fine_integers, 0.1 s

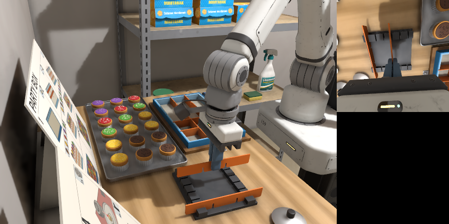R 509 255 848, 0 0 -100, 5 -100 0, 1. Base. Camera 760 723 1250, -25 -85 -46, -96 27 2
50851,25455,84769,-31387,-789,18,129,0,0,0

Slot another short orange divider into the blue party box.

49802,20304,85447,-31137,-919,42,29,-4,-1,1
